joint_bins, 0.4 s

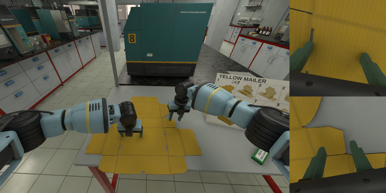R joints 98 20 -87 58 85 -82 33, 618 -164 894, -1 7 -100, 7 -99 -7, 45. L joints 96 23 -94 91 67 -77 71, 523 81 866, 19 0 -98, -1 -100 0, 90. Torso joints 462. Base. Camera 162 2 1394, 80 2 -60, 2 -100 0

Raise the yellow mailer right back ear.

122 123 120 118 130 140 124 105 129 128 128 128 128 128 128 209 127 128 128 128
